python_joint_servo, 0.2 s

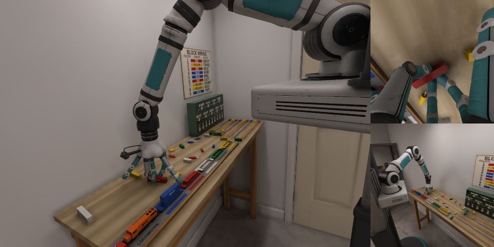R joints -39 55 95 0 29 93, 483 348 21, 0 0 -100, 59 -81 0, 15, tips 0 -15 147, 108 -35 133, 9 13 147, -9 13 146, -109 -35 133. Torso joints 822. Base. Camera -109 619 370, 78 -57 -24, -60 -79 -9
arm.servo_j([-0.686, 0.968, 1.662, 0.004, 0.510, 1.627])
arm.gripper.move(0.015)
arm.move_thumb(0.000, -0.015, 0.147)
arm.move_index(0.108, -0.035, 0.133)
arm.move_middle(0.009, 0.013, 0.147)
arm.move_ring(-0.009, 0.013, 0.146)
arm.move_little(-0.109, -0.035, 0.133)
torso.move(0.822)
base.move(0.000, 0.000, 0.000)

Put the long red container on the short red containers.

arm.servo_j([-0.685, 0.945, 1.674, 0.004, 0.521, 1.626])
arm.gripper.move(0.001)
arm.move_thumb(0.000, -0.012, 0.145)
arm.move_index(0.109, -0.036, 0.132)
arm.move_middle(0.007, 0.010, 0.145)
arm.move_ring(-0.008, 0.011, 0.145)
arm.move_little(-0.110, -0.036, 0.132)
